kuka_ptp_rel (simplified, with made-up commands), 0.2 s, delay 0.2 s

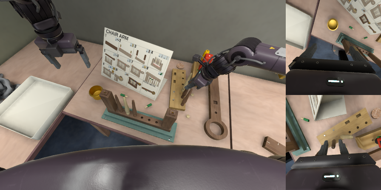R joints 101 68 -116 108 -53 4 78, 493 -267 160, 22 28 -93, 78 -62 0, 35. L joints 138 42 -133 102 -77 31 140, 487 263 334, 0 0 -100, 0 -100 0, 110. Torso joints 809. Base. Camera 123 -4 684, 51 -2 -86, -4 -100 0

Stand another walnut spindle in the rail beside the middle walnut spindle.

R: GRIP(2.7)
L: PTP_REL {A1 0.03, A2 0.02, A3 0.01, A4 0.05, A5 -0.01, A6 -0.01, A7 0.02}
